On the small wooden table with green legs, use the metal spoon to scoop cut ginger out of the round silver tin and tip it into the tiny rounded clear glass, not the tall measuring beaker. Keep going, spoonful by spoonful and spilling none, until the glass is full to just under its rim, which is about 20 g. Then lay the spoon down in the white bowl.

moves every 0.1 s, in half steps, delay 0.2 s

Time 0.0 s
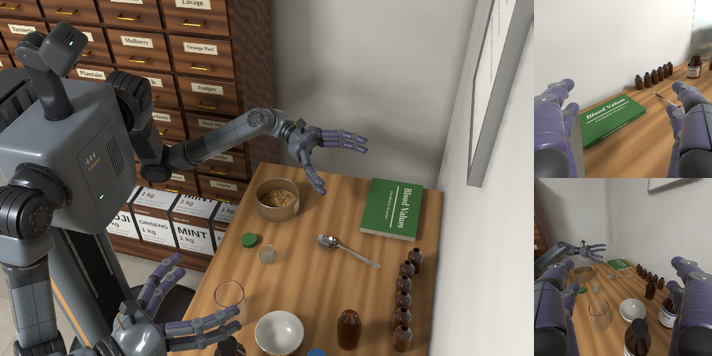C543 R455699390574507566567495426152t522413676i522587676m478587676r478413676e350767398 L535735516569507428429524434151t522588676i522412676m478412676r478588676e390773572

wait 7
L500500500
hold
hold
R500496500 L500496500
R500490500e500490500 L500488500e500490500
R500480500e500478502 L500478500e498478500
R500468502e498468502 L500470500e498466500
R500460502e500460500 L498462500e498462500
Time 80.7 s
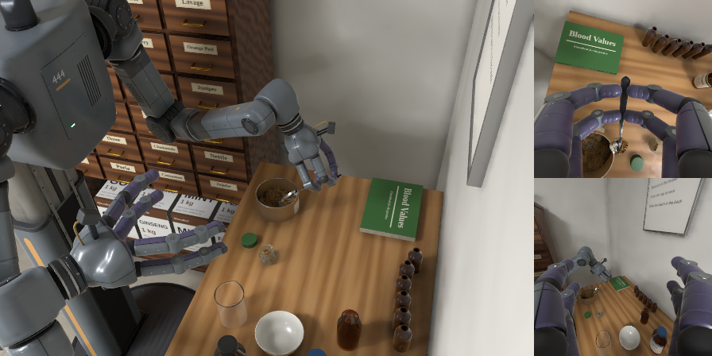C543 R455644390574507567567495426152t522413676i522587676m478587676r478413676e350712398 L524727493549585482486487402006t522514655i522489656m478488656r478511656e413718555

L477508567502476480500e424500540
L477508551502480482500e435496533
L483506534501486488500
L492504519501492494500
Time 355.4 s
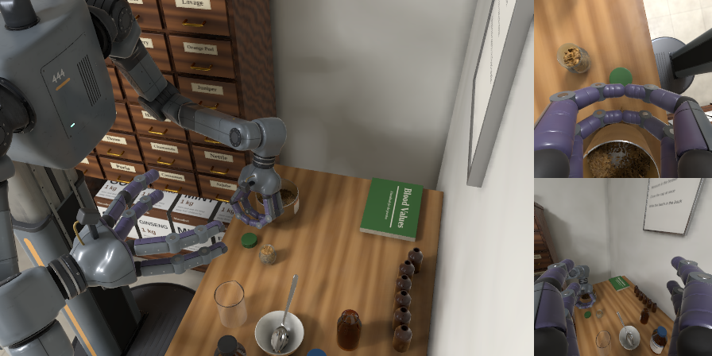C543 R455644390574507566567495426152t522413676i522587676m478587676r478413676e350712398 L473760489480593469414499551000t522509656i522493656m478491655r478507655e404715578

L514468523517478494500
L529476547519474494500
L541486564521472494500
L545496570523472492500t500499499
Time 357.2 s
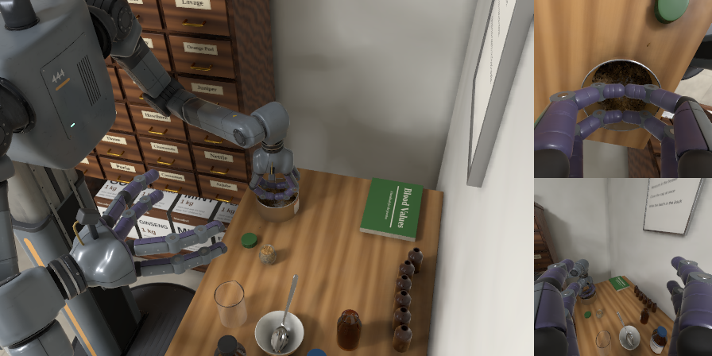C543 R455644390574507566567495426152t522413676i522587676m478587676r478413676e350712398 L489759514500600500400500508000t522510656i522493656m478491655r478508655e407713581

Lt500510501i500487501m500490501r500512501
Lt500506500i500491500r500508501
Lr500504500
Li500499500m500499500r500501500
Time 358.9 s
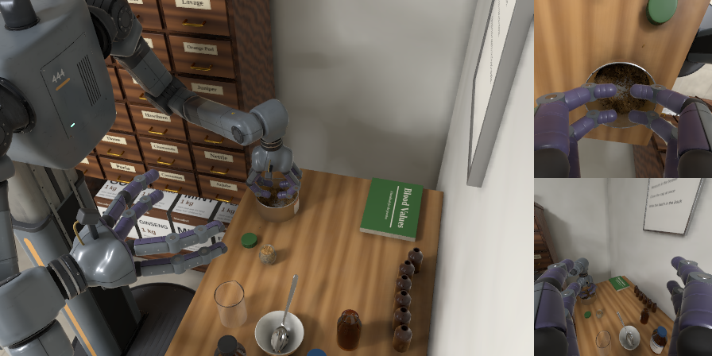C543 R455644390574507566567495426152t522413676i522587676m478587676r478413676e350712398 L488755513500600500401500517018t522519656i522481656m478482656r478518656e409712582

L467490449500526500500
L462498442500528500500
L464508441500532500500
L469518449500530502500
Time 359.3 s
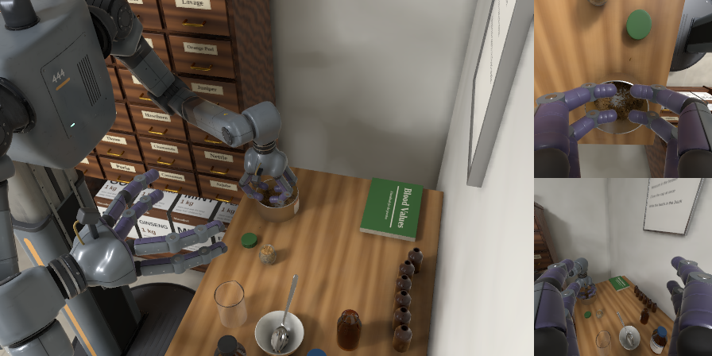C543 R455644390574507566567495426152t522413676i522587676m478587676r478413676e350712398 L483752505500600500406500534018t522519656i522481656m478482656r478518656e411712581

L476526462498522502500
L486522479498512500500
L493518493
L498524498
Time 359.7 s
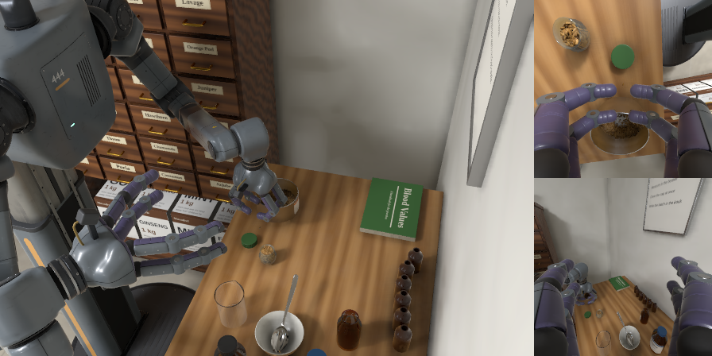C543 R455644390574507566567495426152t522413676i522587676m478587676r478413676e350712398 L477755494500600501414500552018t522519656i522481656m478482656r478518656e414712578

L500534500
L500540500
L500540500
L500534500
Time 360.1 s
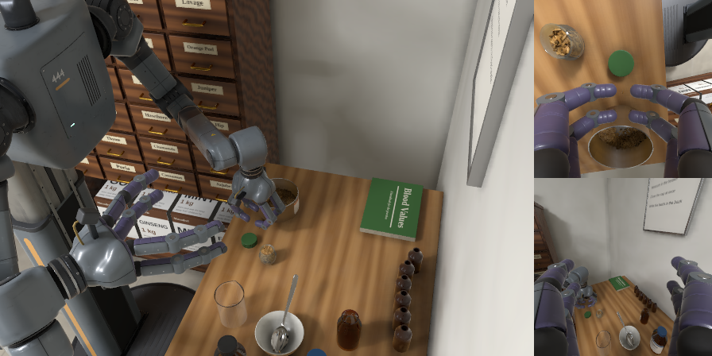C543 R455644390574507566567495426152t522413676i522587676m478587676r478413676e350712398 L475762492500600500416500555018t522519656i522481656m478482656r478518656e413713578

L500530500
L500522500
L500516500
L498508500
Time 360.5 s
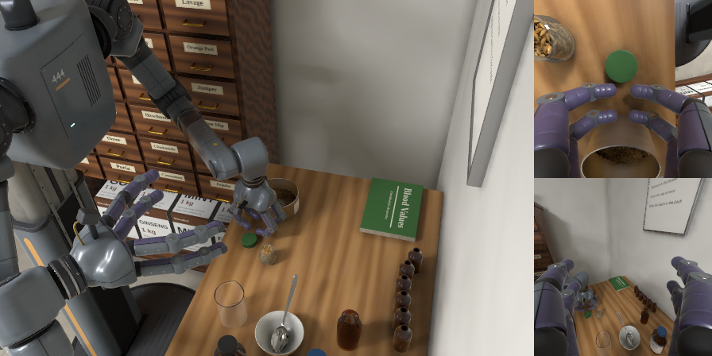C543 R455644390574507566567495426152t522413676i522587676m478587676r478413676e350712398 L476769492500600500416500554018t522519656i522481656m478482656r478518656e411713578

L498504500
L498500496
L495500492
L493500493
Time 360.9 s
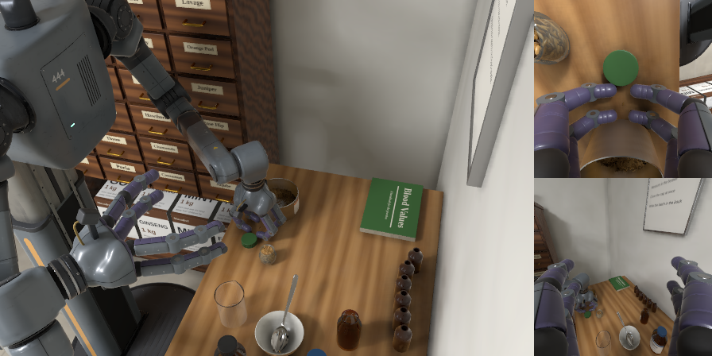C543 R455644390574507566567495426152t522413676i522587676m478587676r478413676e350712398 L475772492500600500416500554018t522519656i522481656m478482656r478518656e411713578

L493500493
L495500490
L495500490
L495500494
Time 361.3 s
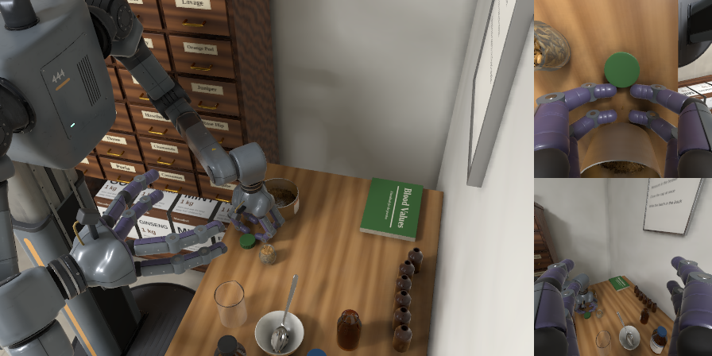C543 R455644390574507566567495426152t522413676i522587676m478587676r478413676e350712398 L474772491500600500416500554018t522519656i522481656m478482656r478518656e411713578

L498500496
L498500498
hold
hold
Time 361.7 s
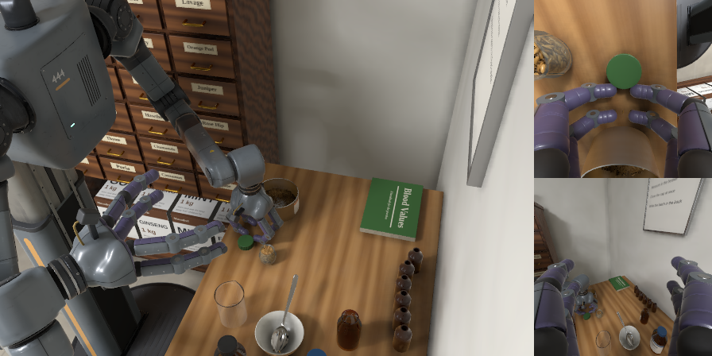C543 R455644390574507566567495426152t522413676i522587676m478587676r478413676e350712398 L473772489500600500416500554018t522519656i522481656m478482656r478518656e411714576

hold
L500502502
L502504504
L502504504
L500504502
hold
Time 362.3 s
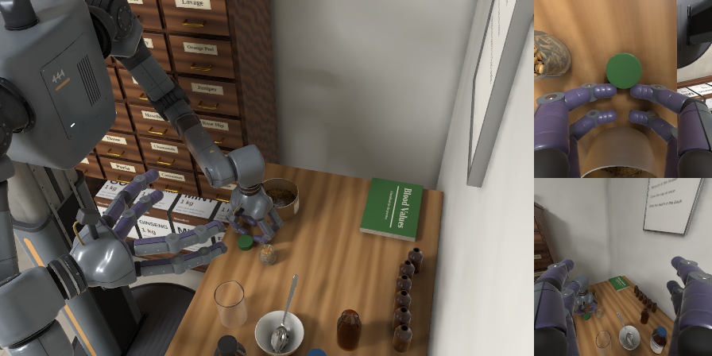C543 R455644390574507566567495426152t522413676i522587676m478587676r478413676e350712398 L473772489500600500416500554018t522519656i522481656m478482656r478518656e411714577

hold
Lt500495500i500505500m500505500r500495500
L498502498
Li500505500m500505500r500495500
Lt500497500i500505500m500505500r500495500
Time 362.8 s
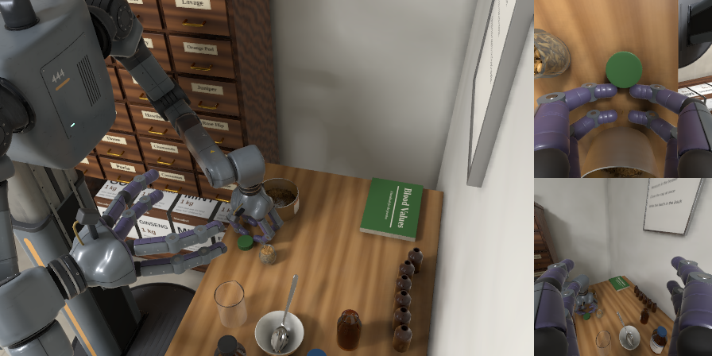C543 R455644390574507566567495426152t522413676i522587676m478587676r478413676e350712398 L473773489500600500416500554014t522516656i522483656m478484656r478516656e411714577

Lt500497500i500505500m500505500r500495500
Lt500497500i500505500m500505500r500495500
Lt500496500i500505500m500505500r500495500
Lt500496500i500504500m500504500r500496500
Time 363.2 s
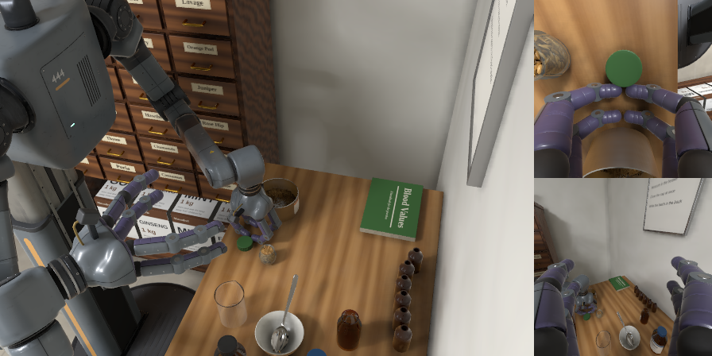C543 R455644390574507566567495426152t522413676i522587676m478587676r478413676e350712398 L473773489500600500416500554003t522512656i522489656m478490656r478510656e411714577

Lt500496500i500504500m500504500r500496500
Lt500496500i500505500m500505500r500495500
Lt500495500m500506500r500494500
Li500506499
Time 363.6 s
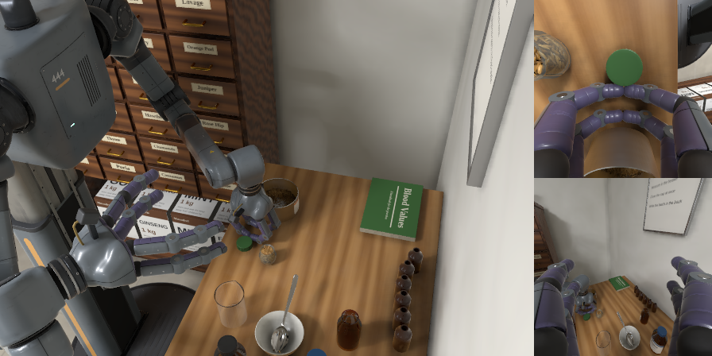C543 R455644390574507566567495426152t522413676i522587676m478587676r478413676e350712398 L473772489500600500416500554000t522508656i522492656m478492656r478508656e411714577

Lt500494499
Lt500498498i500504497m500505497r500496497
Lt500496496i500507495m500508495r500492495
Lt500495496i500508495
hold
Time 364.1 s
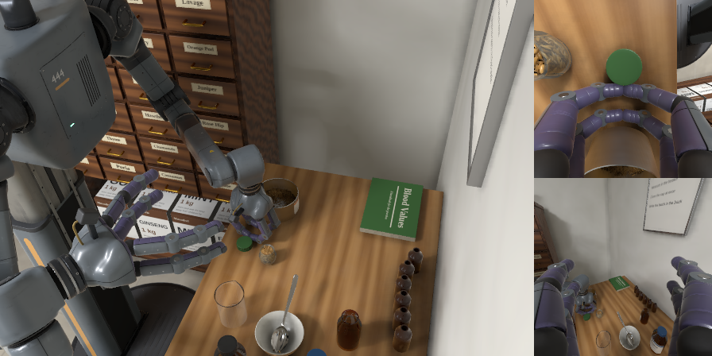C543 R455644390574507566567495426152t522413676i522587676m478587676r478413676e350712398 L473772489500600500416500554000t522507658i522493658m478493658r478507658e411714577

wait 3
Lt500496498i500505497m500505497r500495497
hold
L500502500
L500496500
L500490500i500506497m500506497r500494497
L500486500
L500482500
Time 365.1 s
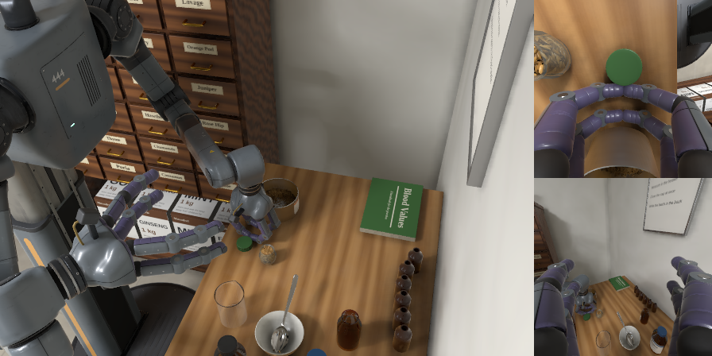C543 R455644390574507566567495426152t522413676i522587676m478587676r478413676e350712398 L473772489500600500416500554000t522507657i522492657m478493657r478507657e411714577

L500478500
L500476500
L500472502
L502476500
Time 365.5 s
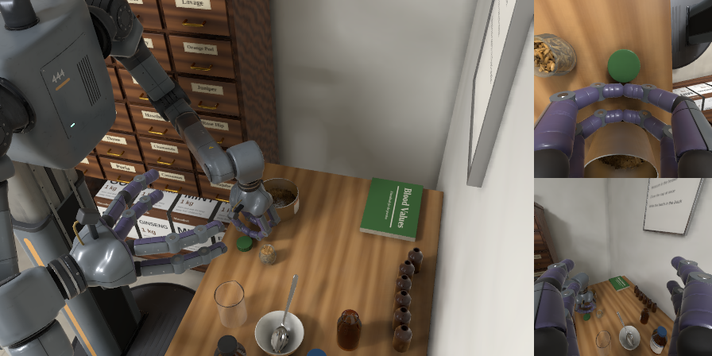C543 R455644390574507566567495426152t522413676i522587676m478587676r478413676e350712398 L473769489500600500416500554000t522507657i522492657m478493657r478507657e411714577

L500488500t500497498i500504498m500504498r500496498
L500498500t500498498m500503498r500497498
hold
Li500503497m500503497r500497497
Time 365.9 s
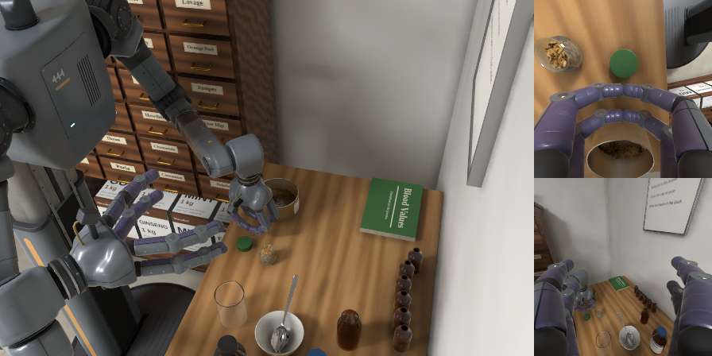C543 R455644390574507566567495426152t522413676i522587676m478587676r478413676e350712398 L473764489500600500416500554000t522507657i522492657m478493657r478507657e412714576

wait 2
L500502502t500501498i500501498m500501498r500499498
L503506506t500507499i500494499m500494499r500506499
L505512508t500512500i500489500m500488500r500512500
L507516507t500511501i500488501
L505518508i500492501
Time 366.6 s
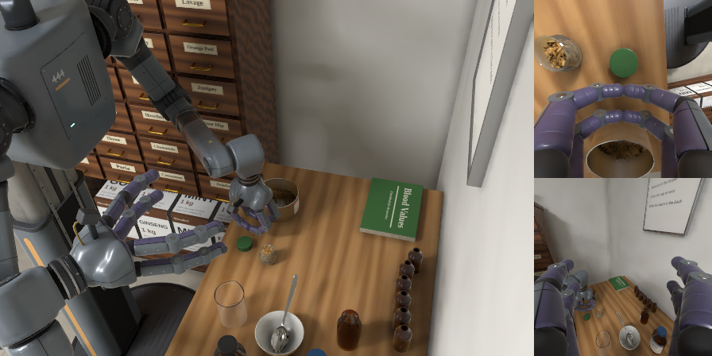C543 R455644390574507566567495426152t522413676i522587676m478587676r478413676e350712398 L473764489500600500416500554000t522508656i522492656m478492656r478508656e412713577

L502520504t500502500i500497500
L500520502
L498518500t500499500
L498514500r500499500
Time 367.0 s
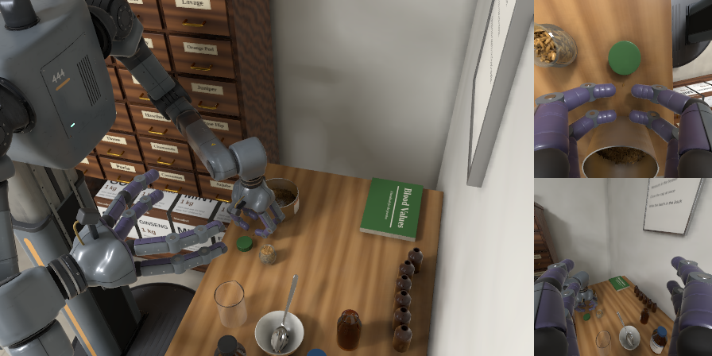C543 R455644390574507566567495426152t522413676i522587676m478587676r478413676e350712398 L475768491500600500416500554021t522520656i522480656m478481656r478519656e411713577

L500510500t500499500i500501500m500501500
hold
hold
hold
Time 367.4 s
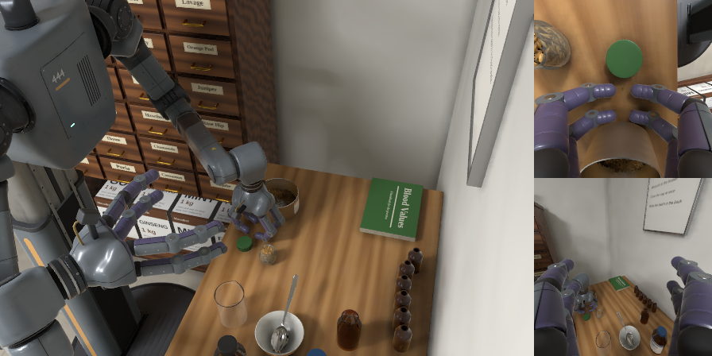C543 R455644390574507566567495426152t522413676i522587676m478587676r478413676e350712398 L475772491500600500416500554020t522519656i522480656m478480656r478519656e411713578

L500504500
L500508500
hold
hold
Lt500496500i500504500m500504500r500496500
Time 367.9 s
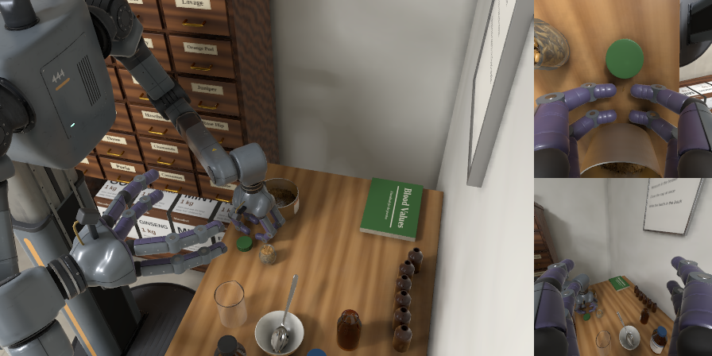C543 R455644390574507566567495426152t522413676i522587676m478587676r478413676e350712398 L475773491500600500416500554018t522519656i522481656m478481656r478519656e411713578

Lt500495500i500505500m500505500r500495500
Li500505500m500505500r500495500
Lt500496500i500505500m500505500r500495500
Lt500497500i500505500m500505500r500495500
Lt500497500i500505500m500505500r500495500
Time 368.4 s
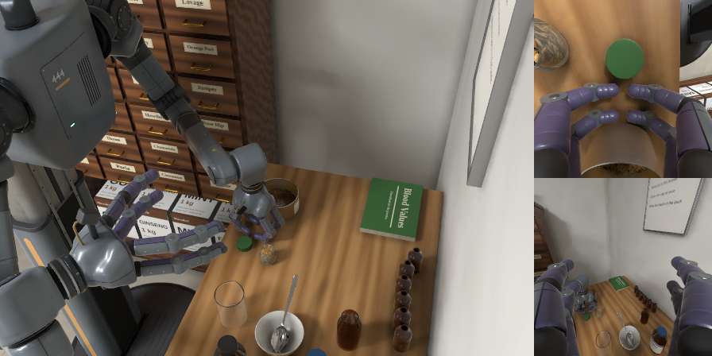C543 R455644390574507566567495426152t522413676i522587676m478587676r478413676e350712398 L475773491500600500416500554010t522514656i522485656m478485656r478515656e411713578

Lt500497500i500505500m500505500r500495500
Lt500496500i500505500m500505500r500495500
Lt500496500
Lt500496500
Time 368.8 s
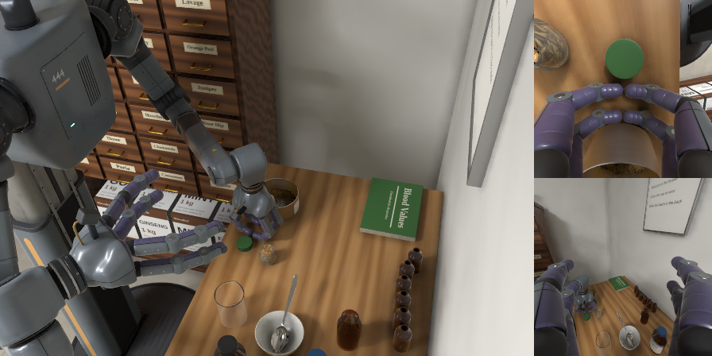C543 R455644390574507566567495426152t522413676i522587676m478587676r478413676e350712398 L475773491500600500416500554001t522511656i522491656m478491656r478509656e411713578

Lt500499499i500503498m500504498r500497498
Lt500497498i500506497m500506497r500494497
hold
Lm500506497r500494497
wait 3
L500496502
L500490502
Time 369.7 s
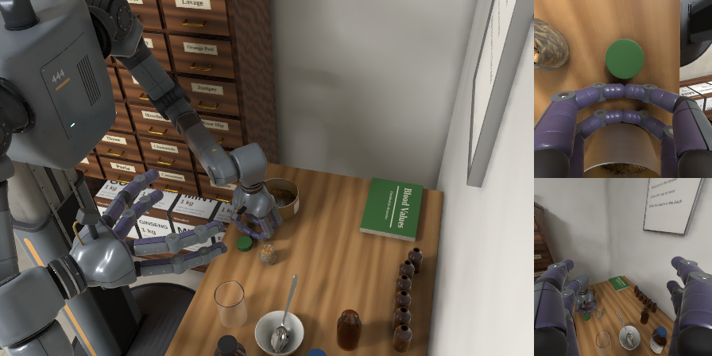C543 R455644390574507566567495426152t522413676i522587676m478587676r478413676e350712398 L475773491500600500416500554000t522508656i522494656m478493656r478507656e411713578

L500484500
L500480498
L500476498
L500474500
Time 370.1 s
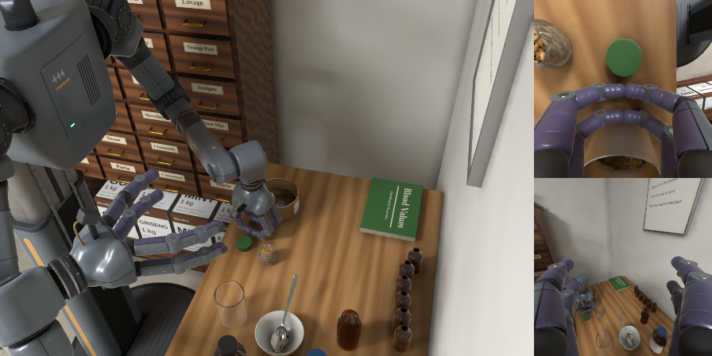C543 R455644390574507566567495426152t522413676i522587676m478587676r478413676e350712398 L475771491500600500416500554000t522508656i522494656m478493656r478507656e411713578

L500470500
L500468500
L500478500
hold
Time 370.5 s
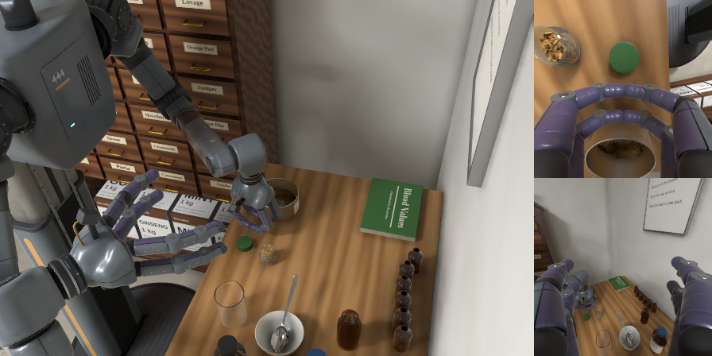C543 R455644390574507566567495426152t522413676i522587676m478587676r478413676e350712398 L475764491500600500416500554000t522508656i522494656m478493656r478507656e411713578

hold
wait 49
L500498502
L500488502500496500500e506498501
L500478502500492500500
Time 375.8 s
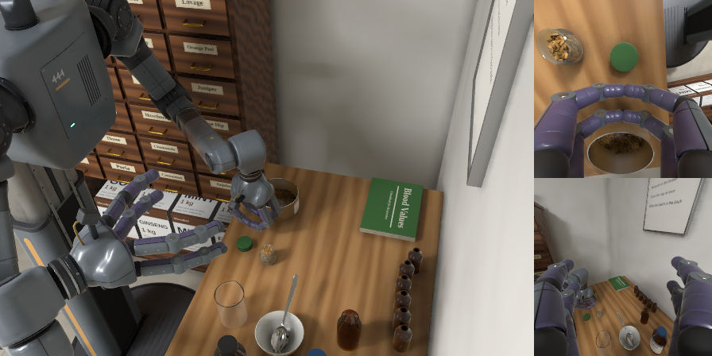C543 R455644390574507566567495426152t522413676i522587676m478587676r478413676e350712398 L475762491500600500416500554000t522508656i522494656m478493656r478507656e412713577

L502468504500488500500
L505464508500482502500
L514468521500478502500
L524478538500474500500
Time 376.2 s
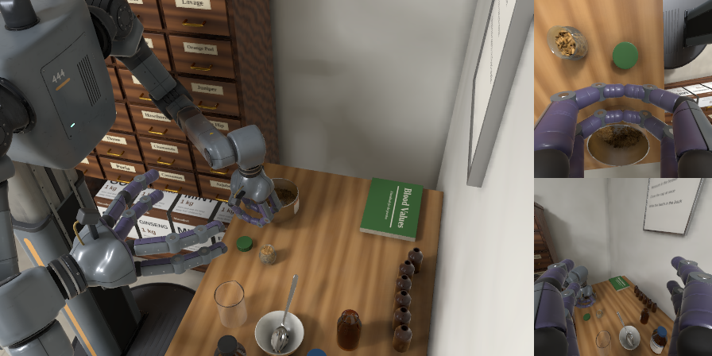C543 R455644390574507566567495426152t522413676i522587676m478587676r478413676e350712398 L475758492500600500413500550000t522508656i522494656m478493656r478507656e412713577

L536486557500470500500
L546494572500468500500
L545502570502470500500
L536510557502474500500
